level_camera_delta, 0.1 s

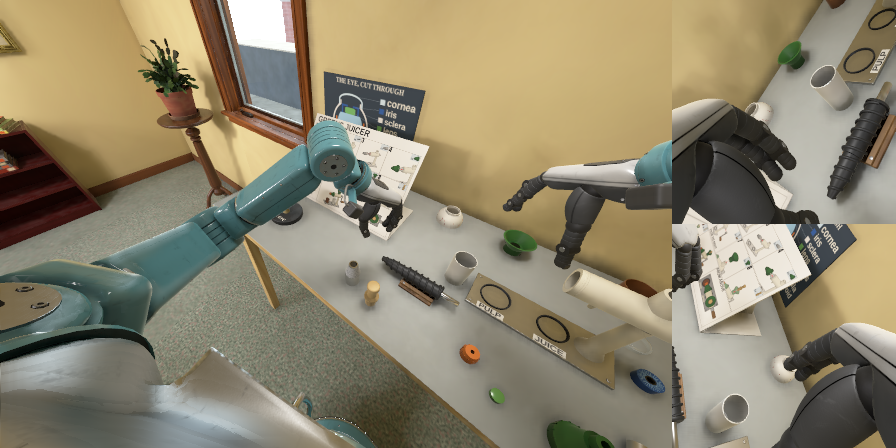R 309 249 243, 0 100 0, -3 0 100, 96, tips 15 -12 123, 21 106 124, 4 106 125. L 92 354 347, 0 100 0, -91 0 -41, 40, tips 15 -20 124, 21 -74 125, 4 -75 125. Base. Camera 543, 0 70 72, 100 0 0

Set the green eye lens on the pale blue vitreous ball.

R500500500t500500500 L543518453499510499501t500500500i500500500m500500500 B500500500
